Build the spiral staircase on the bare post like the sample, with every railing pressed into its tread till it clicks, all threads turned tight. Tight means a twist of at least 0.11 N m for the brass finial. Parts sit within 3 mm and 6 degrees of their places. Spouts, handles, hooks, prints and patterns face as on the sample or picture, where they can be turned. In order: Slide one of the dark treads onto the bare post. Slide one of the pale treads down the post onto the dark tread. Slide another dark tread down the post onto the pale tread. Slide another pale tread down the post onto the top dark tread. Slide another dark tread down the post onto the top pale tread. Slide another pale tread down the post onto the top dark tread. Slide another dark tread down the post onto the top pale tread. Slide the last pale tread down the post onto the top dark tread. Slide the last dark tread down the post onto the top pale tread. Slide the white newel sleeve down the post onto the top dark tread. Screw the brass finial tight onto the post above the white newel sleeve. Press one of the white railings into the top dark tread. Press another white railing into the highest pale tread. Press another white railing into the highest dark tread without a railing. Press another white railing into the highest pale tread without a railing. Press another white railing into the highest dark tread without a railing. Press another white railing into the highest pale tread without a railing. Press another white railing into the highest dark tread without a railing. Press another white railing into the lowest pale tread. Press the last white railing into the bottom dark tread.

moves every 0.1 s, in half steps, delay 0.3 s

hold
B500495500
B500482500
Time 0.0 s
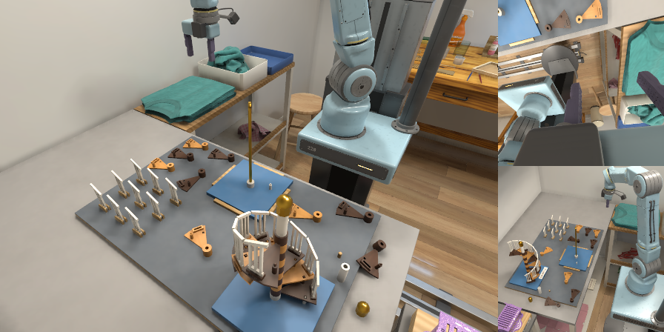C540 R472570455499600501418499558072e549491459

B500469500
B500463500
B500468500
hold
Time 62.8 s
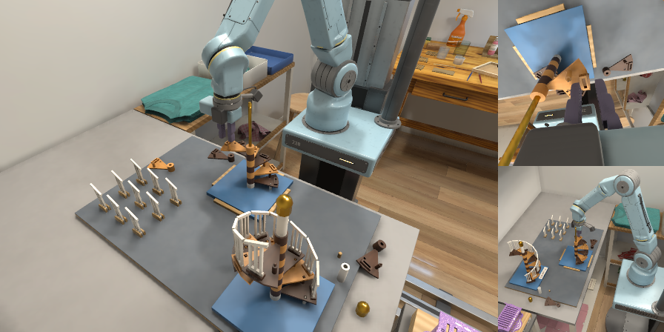C540 R485602404499600500419499559019e531497446

R465528573
R466558575500498500500
R469586571
R473598566
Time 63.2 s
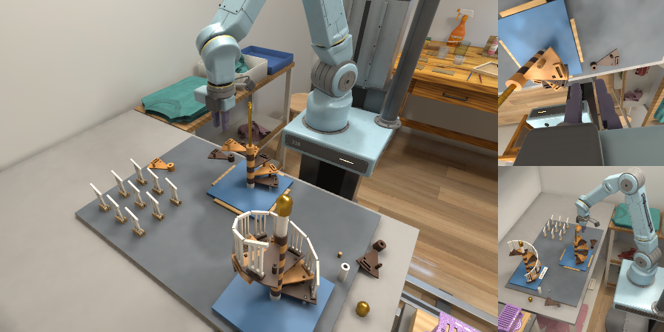C540 R480602416499600500419499559019e530496452

R477594558
R480580553500500500500
R485556537
R492534521
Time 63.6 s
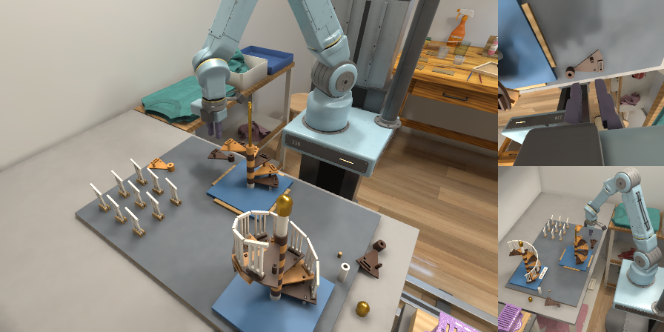C540 R474622430499600500418499558019e515503453

R497514509
R499504503
hold
hold
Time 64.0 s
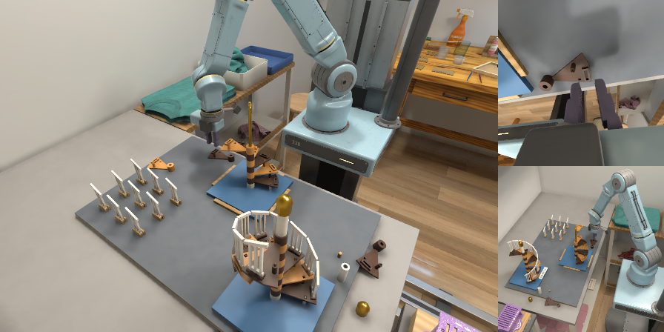C540 R472631436499600499418500558019e508508454

R500508500
R500516500
R500526500
R498530501
R496526501
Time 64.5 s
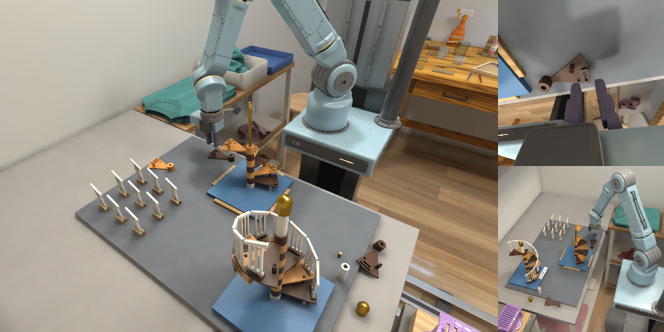C540 R471632436499600499418499558019e507509453

R499518503
hold
R500502500
hold
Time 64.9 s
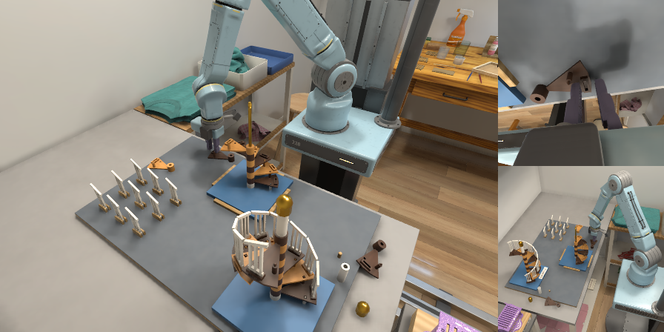C540 R471637436499600499418500558019e503512451

R500500500500500500481
hold
hold
hold
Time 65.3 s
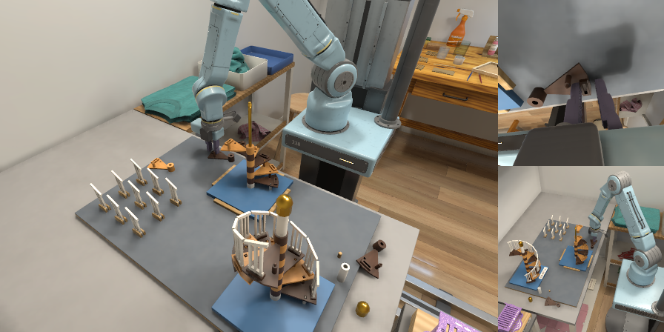C540 R471638436499600499418499558019e503513451

hold
hold
hold
hold
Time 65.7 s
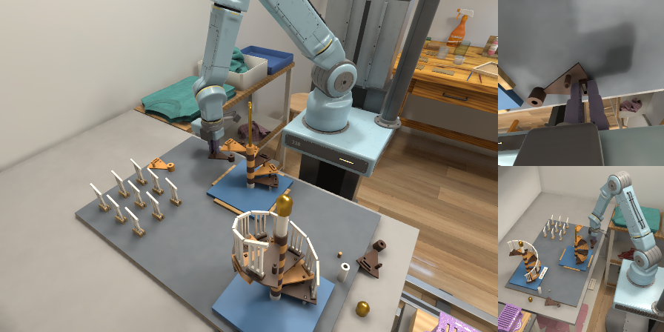C540 R471638436499600499418499558009e503513451

R500488500
R501474497500498500500
R504452488500494500500
R505432477499490498500
R507408470499486498500
R507392470500482500500
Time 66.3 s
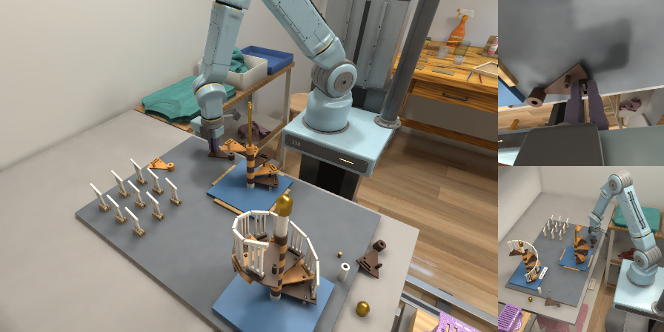C540 R471634436499600499418499557009e507509453

R506384468500478500500
R506382468500478500500
R506384466500478500500
R506384462499478498500
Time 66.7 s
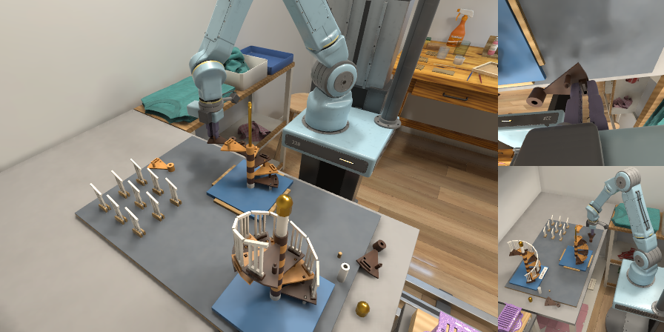C540 R473613430499600499412499547009e522499457

R509388457499478498500
R512392448500478500500
R520406434500478500500
R524422420499478498500
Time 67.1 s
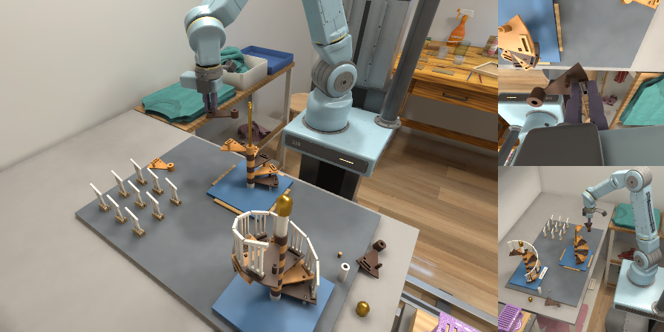C540 R474588422499600499405500532009e535493459

R527448415499482498500
R526472420500486500500
R520494441500490500500
R513504464
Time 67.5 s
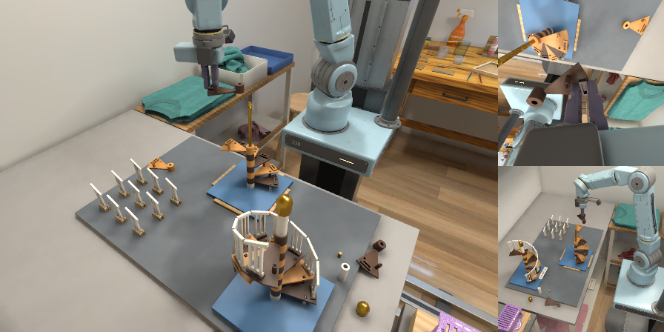C540 R479568407499600499401500516009e539492456

R506506485
hold
hold
R498500501
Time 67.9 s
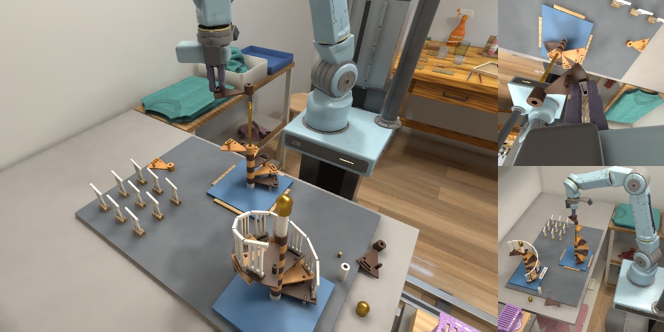C540 R482567396500600499401500510009e537493453

R498502501
R500512500
R500524500
R500526500
R500522500
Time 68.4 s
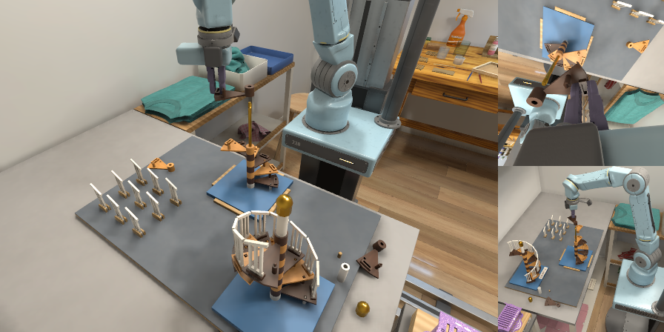C540 R482567396499600499401500510009e537493453

R500514500
hold
hold
hold
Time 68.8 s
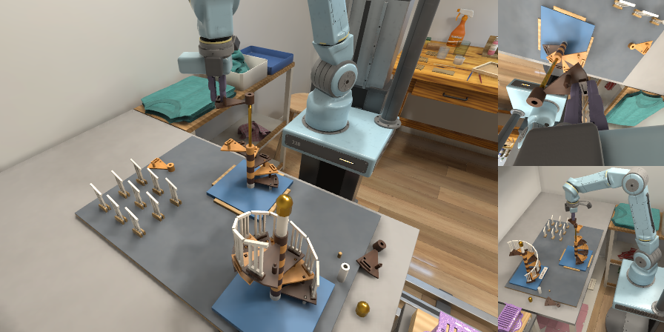C540 R483572396500600499401500510009e536494452

R500512500
R500528500
R500552500501500502500
R500574500
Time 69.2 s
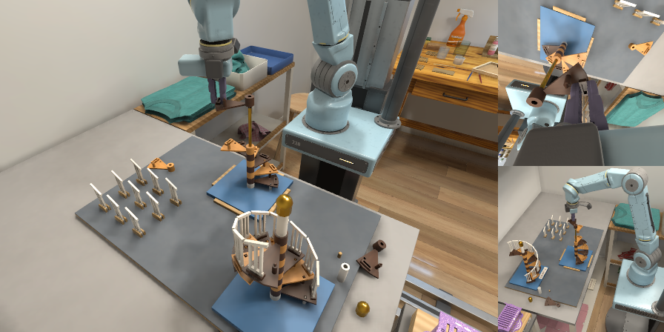C540 R483574396500600499401500510009e535494452

R500586500
R500584500e461520484
R500566500
R500548500
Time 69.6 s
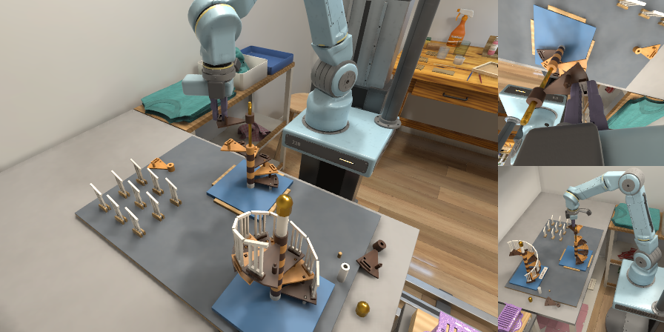C540 R483588396499600499401499510009e531496449

R500532500
R500520500
R500510500
hold
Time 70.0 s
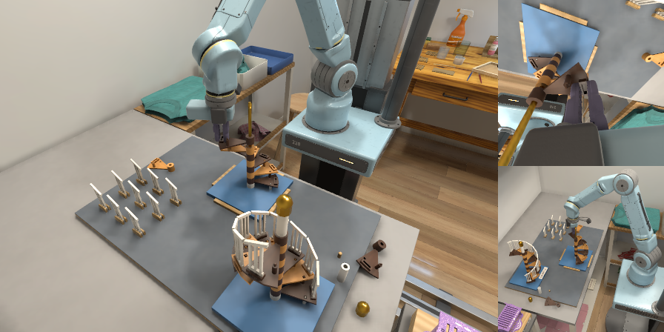C540 R483600395499600499401499510009e525499446

hold
R500500500500498500510
hold
hold
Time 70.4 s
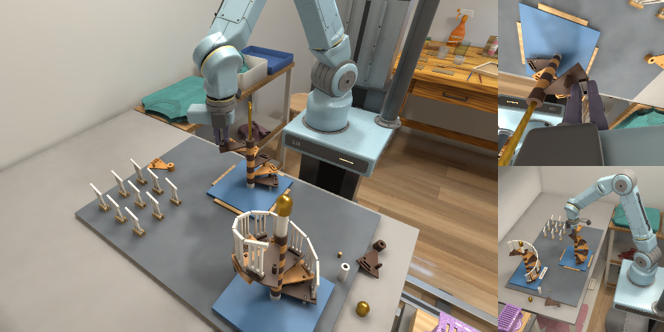C540 R483601395499600499401499510009e524500446

hold
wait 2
R500488500
R500476500
R493474504500504500500
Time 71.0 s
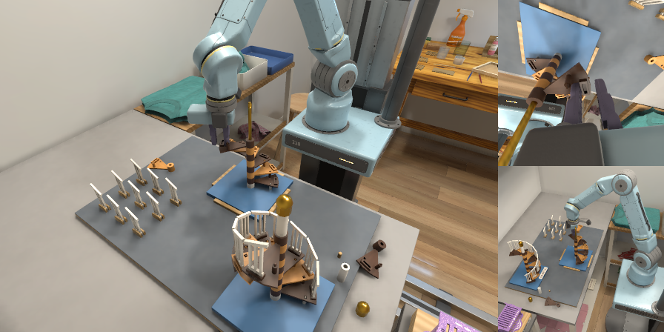C540 R483601395499600499400499509019e524500446

R478478511500506500500
R454484521500512500500
R432490531500518500500
R415508541502522499500
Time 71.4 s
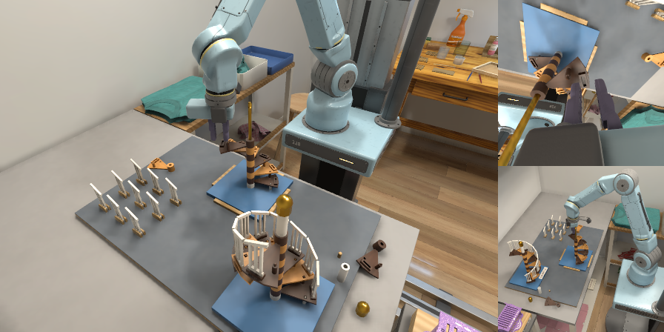C540 R482597396499600499401499511019e526499448

R404526547502526499500
R402542547500526500500
R408556545500524500500
R411568544500524500500
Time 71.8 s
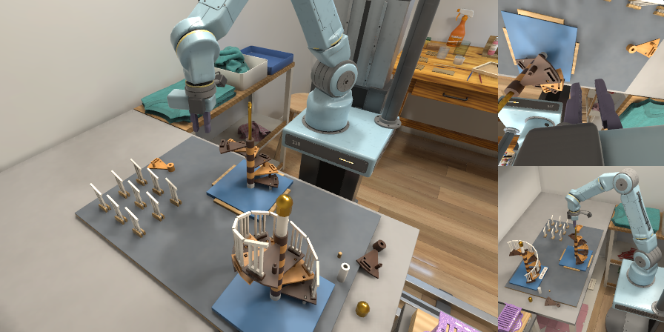C540 R466596404499600500403499525019e517503449

R415574543501522502500
R418576544501518502500
R421578541500514500500
R429574539500512500500
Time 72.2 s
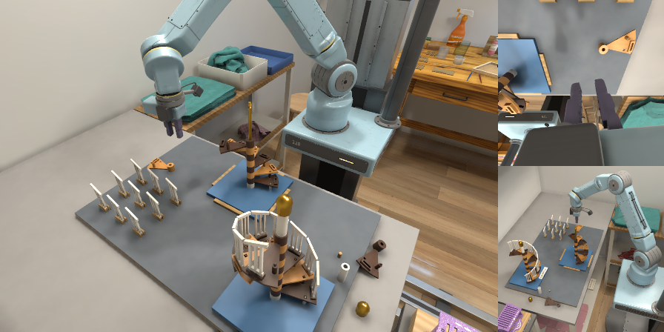C540 R446609414500600500409500542019e503514449

R442562534499510503500
R460544524
R479526513500502500500
R491512505
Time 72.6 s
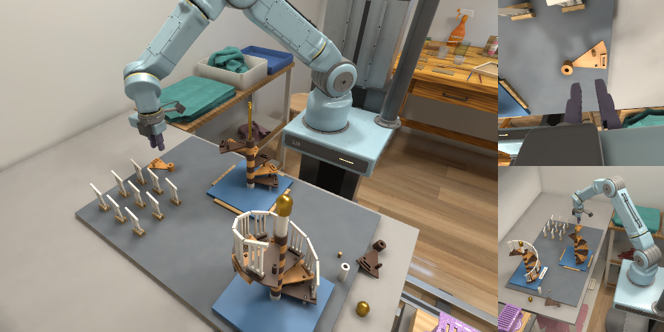C540 R430626422500600500414500552019e489528450

hold
hold
hold
R499508498
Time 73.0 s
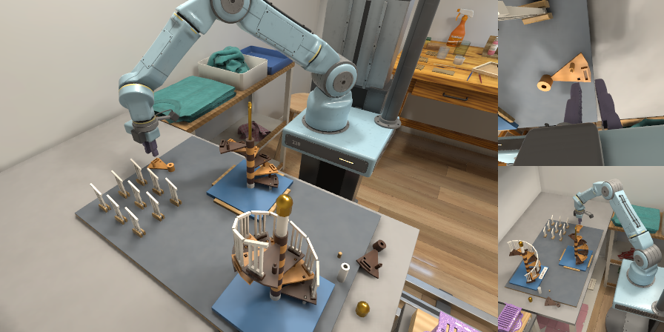C540 R425631425500600500415500553019e487531451

R499518498
R500528500
R501530502
R498526501
R496518501
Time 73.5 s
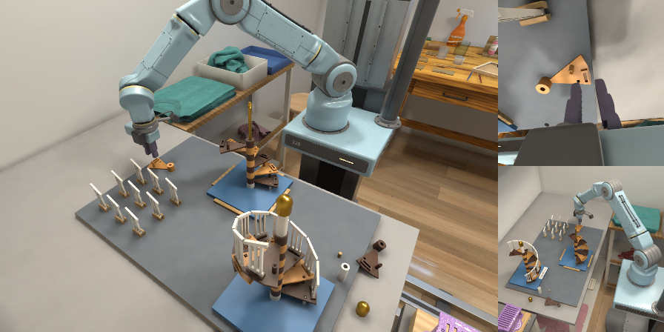C540 R425633425499600500415499553019e486533450

hold
hold
R500500500500500500481
hold
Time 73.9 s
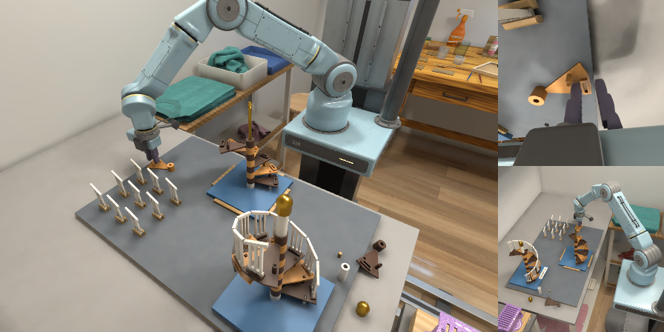C540 R425638425500600500415500553019e484536450

hold
hold
hold
hold
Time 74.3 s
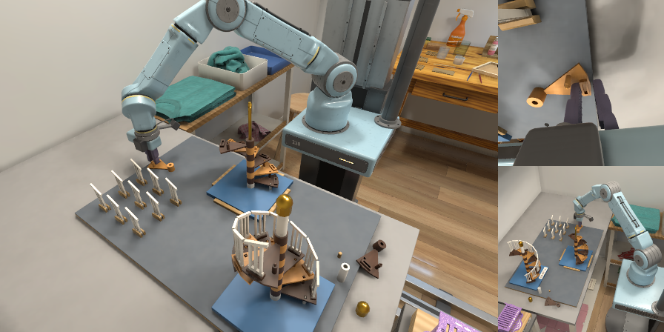C540 R425638425500600500415500553010e484536450

hold
hold
R502490499
R504478499
R512466492500496500500
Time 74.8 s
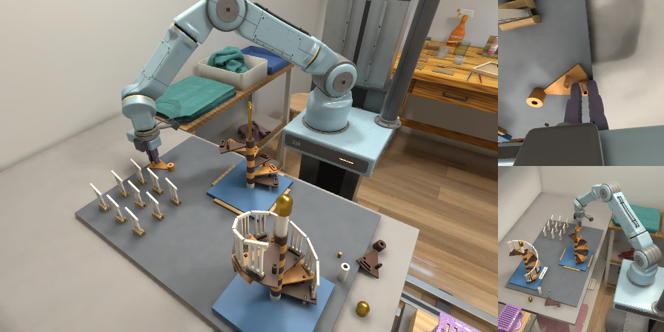C540 R425638425500600500415500553009e484536450

R524456484500490500500
R538436475500484500500
R549416469500478500500
R550406467500474500500
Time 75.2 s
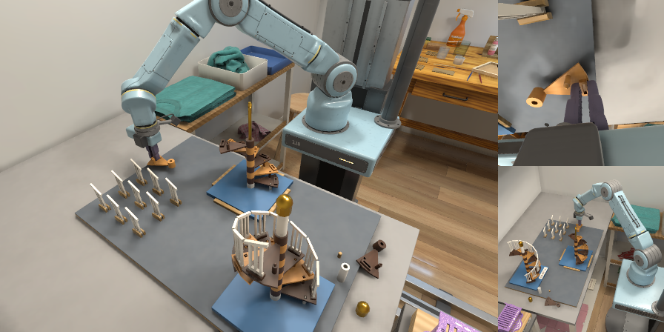C540 R428632424499600500414499550009e487530450

R550402467500472500500
R551402468499470498500
R550402467499470498500
R552404466499468498500
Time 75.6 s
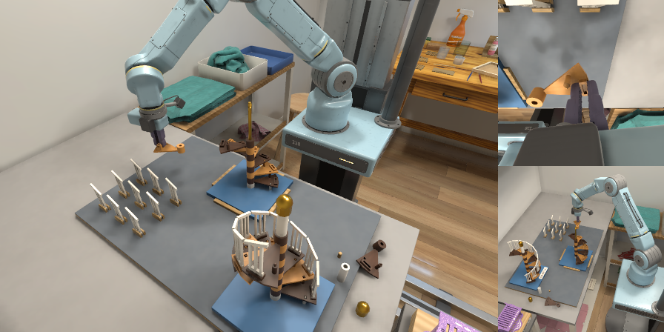C540 R438612417499600500406499534009e499517450

R552408466500468500500
R555410463500466500500e549464509
R559414461500466500500
R563422460501466497500
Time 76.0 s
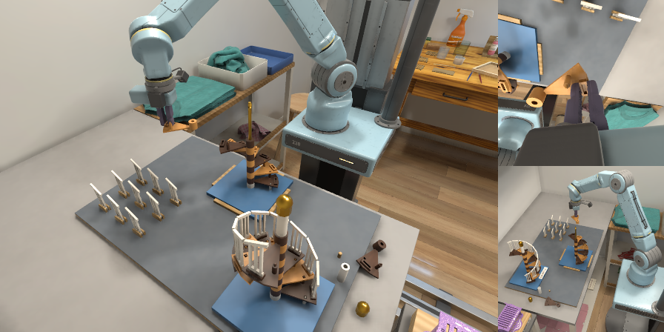C540 R449591409499600500401499510009e512506452

R570430456499464498500
R577442451500464500500
R582454449500466500500
R580470450500472500500
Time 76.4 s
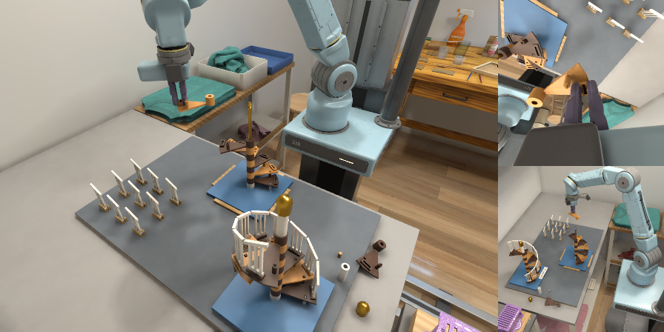C540 R463573400500600500401499484009e522499453

R568486456500478500500
R551498468499484498500
R530506482499492498500
R512506492500496500500
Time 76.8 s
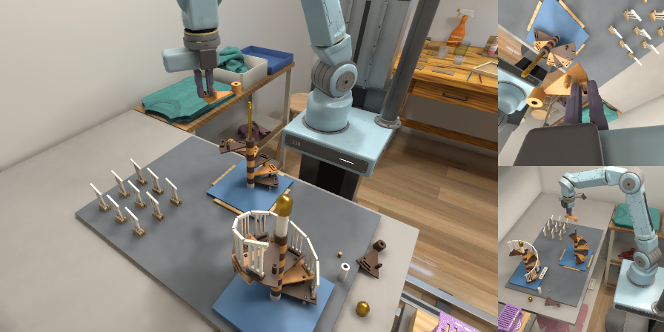C540 R480566390499600500407499463009e531496451

hold
R500500500
hold
R500502500
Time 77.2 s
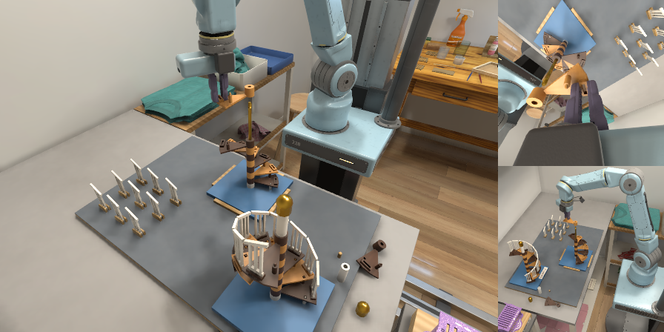C540 R484567387499600500409499459009e532495450

R500512500
R500522500
R498526501
R500522500
R500514500
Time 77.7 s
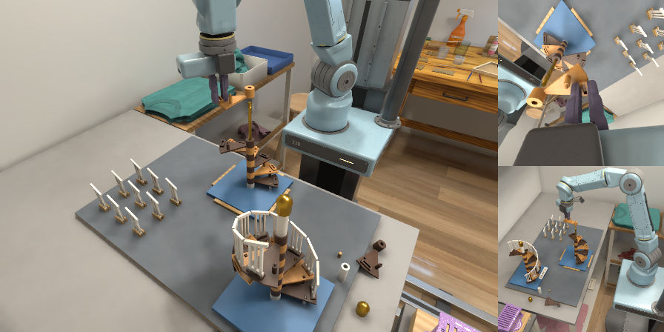C540 R484569387499600500409499459009e532496450

R500504500501500502500
hold
hold
R500510500
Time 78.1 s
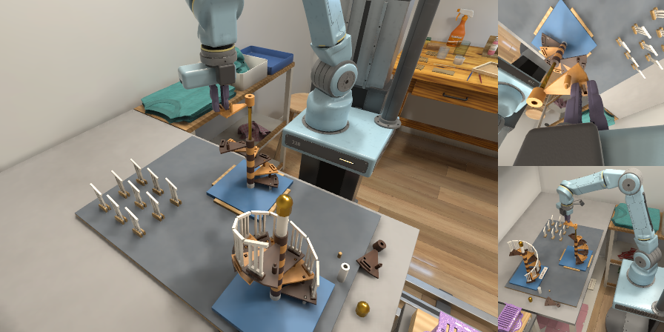C540 R484573387499600500409499459009e531496450

R500524500
R500544500
R500562500
R500572500
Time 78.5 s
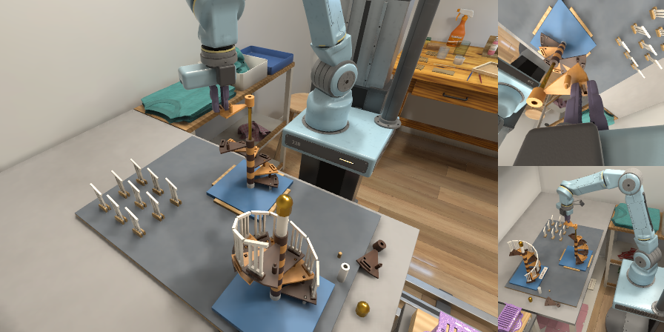C540 R484574387499600500409499459009e531496449

R500570500
R500554500
R500538500
R500524500
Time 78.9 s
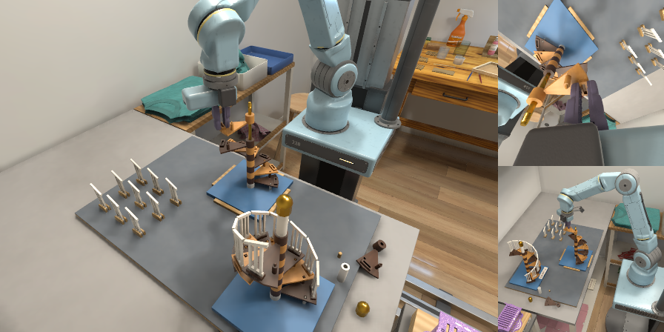C540 R484588387499600500409499459009e526499446

R500516500
R500508500
hold
hold
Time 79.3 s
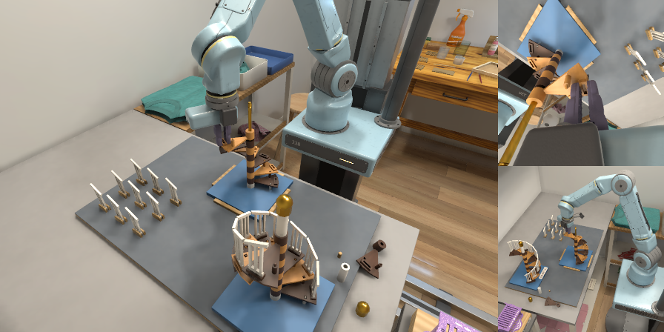C540 R484595387499600500409499459009e523501445

R500500500500500500510
hold
hold
hold
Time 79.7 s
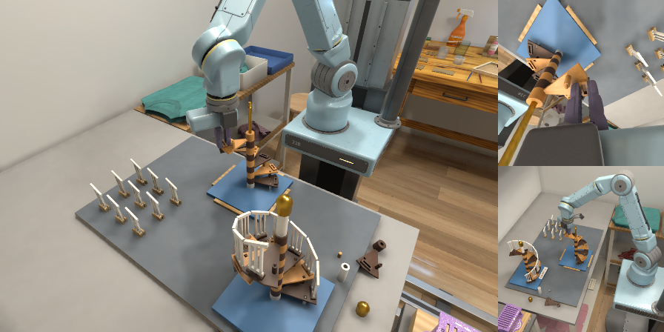C540 R484596387499600500409499459009e523501445

hold
hold
R500488500
R502472499
R513458496501498502500
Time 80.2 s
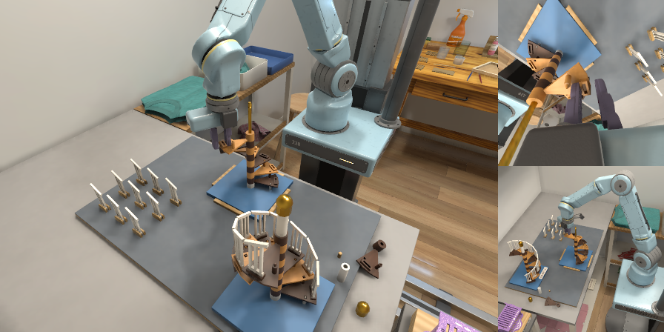C540 R484596387499600500409499459019e523501445

R525452487503496503500
R552460472506492504500
R574474456509488508500
R590494443509484509500
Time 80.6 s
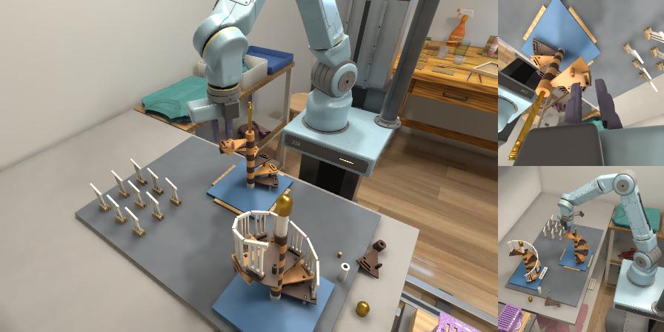C540 R487588386498600501410498457019e528498446

R597512436509484509500e522504459
R599528436509484509500
R598540434508484512500
R596548434508484510500
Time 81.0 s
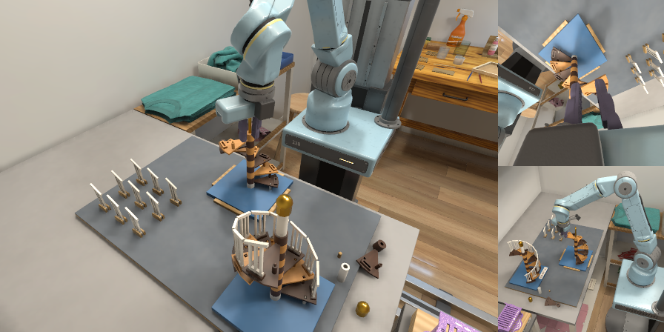C540 R505586374491599506415496448019e535497439

R592554436507486508500
R589560437505488509500
R589566437505488509500
R587572437505490509500
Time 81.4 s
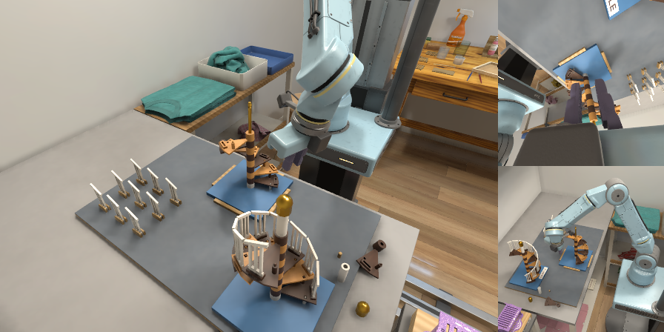C540 R526596360483598511422493438019e539503424

R585574438503490508500
R581578439503490508500
R576578443502492506500
R571576447502494506500
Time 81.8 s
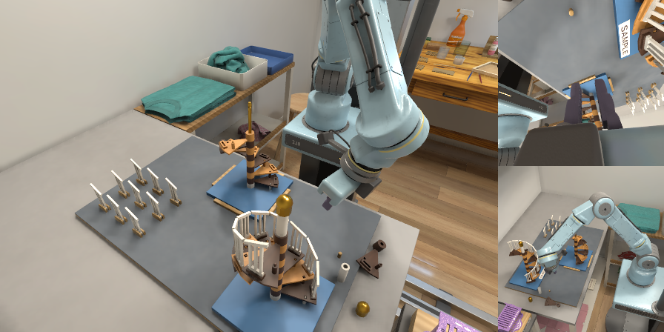C540 R545611346476596513428491432019e546514405

R557566456501494504500
R539550470501496502500
R520532483501498502500e509532476
R508514493
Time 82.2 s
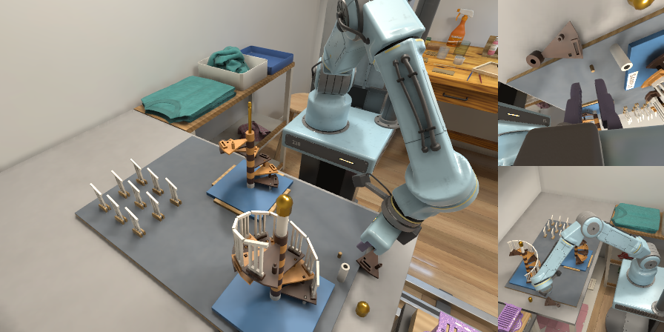C540 R561627335471595513432489428019e556529390

hold
hold
hold
R498508501
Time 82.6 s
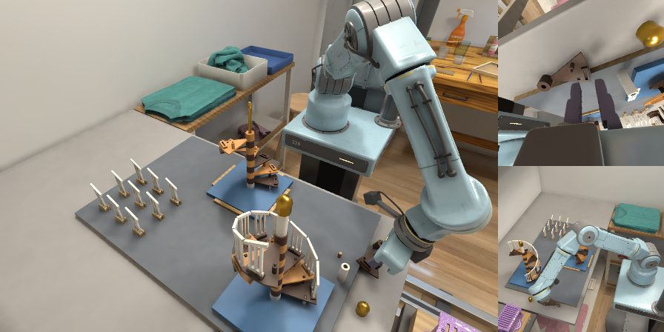C540 R563632333470594513433489427019e557533387

R494516502
R491524503
R489528504
R490526501
R494516500
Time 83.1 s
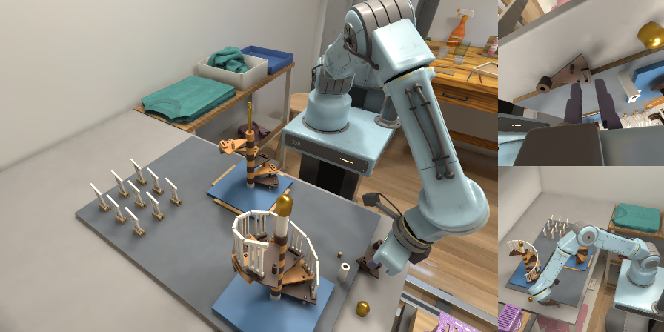C540 R563634333470595513433489427019e557534386

R496506501
R498502501
hold
R502500499500500500481
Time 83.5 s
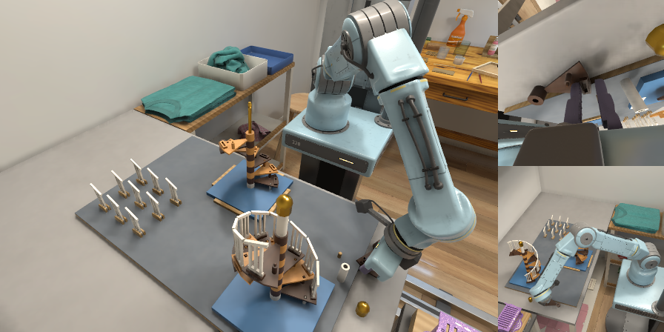C540 R561638333470595513433489427019e556536385

hold
R500500500
hold
hold
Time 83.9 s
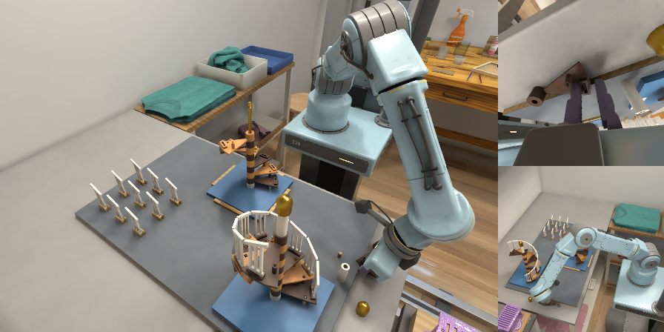C540 R561639334470595513433489427012e556536385

hold
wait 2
R498490501
R497478503
R485464511499500498500
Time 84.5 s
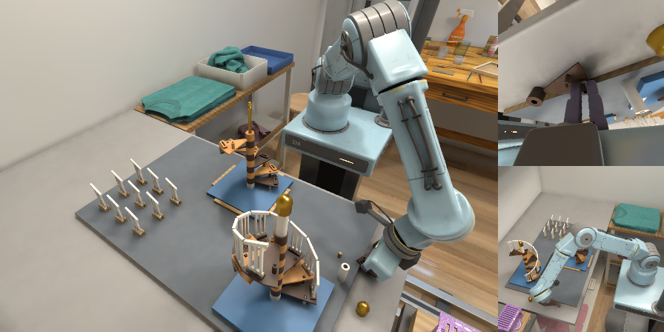C540 R561639334470595513432489427009e556536385

R469450521499500496500
R449432532498498494500
R439418539498496494500
R434408543497496492500
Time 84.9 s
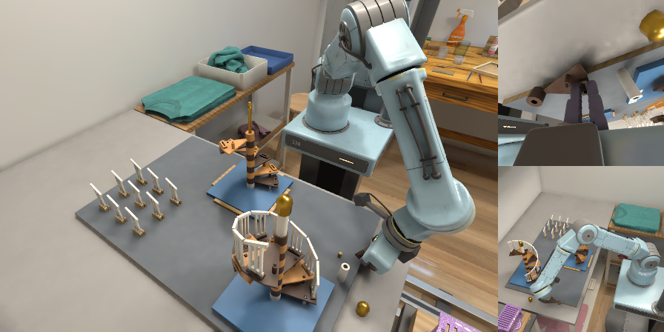C540 R557631336471595513432489427009e553530389

R435404545497496491500
R437404544497496491500
R434404543497496491500
R434406543496496489500
